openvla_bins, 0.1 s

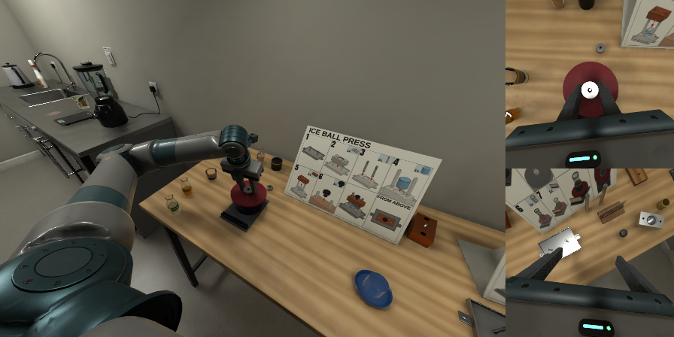R 627 319 186, 32 67 67, 35 57 -74, 128. L -15 76 698, 13 57 81, 92 24 -32, 39. Base. Head 33 38. Camera 579, 0 -79 -61

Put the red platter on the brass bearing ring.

128 128 128 128 128 128 255 128 131 130 128 128 128 61 128 128 128 128 128
